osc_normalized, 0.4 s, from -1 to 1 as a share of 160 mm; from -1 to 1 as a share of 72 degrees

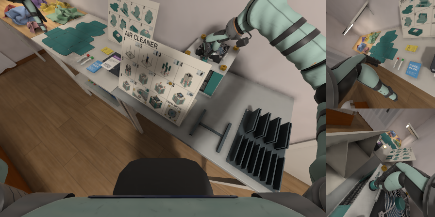R 575 -188 206, 1 0 -100, 58 81 0, 0, tips 10 39 103, 17 37 104, 3 41 104. L 654 476 294, -1 -2 -100, -85 -53 2, 81, tips 13 11 103, 18 -88 105, 3 -90 105. Base. Head 0 52. Camera 141 0 518, 49 0 -87, 0 -100 0

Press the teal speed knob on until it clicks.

[0.010, 0.003, 0.090, 0.000, 0.000, 0.000, 0.99, 0.002, 0.008, -0.007, 0.000, 0.000, 0.000, 0.000, 0.000, 0.000, 0.013, 0.001, -0.007, 0.000, 0.000, 0.000, -1.00, 0.000, 0.000, 0.000, 0.000, 0.000, 0.000, 0.000, 0.000, 0.000, 0.000, 0.001, 0.001, 0.000, 0.000]
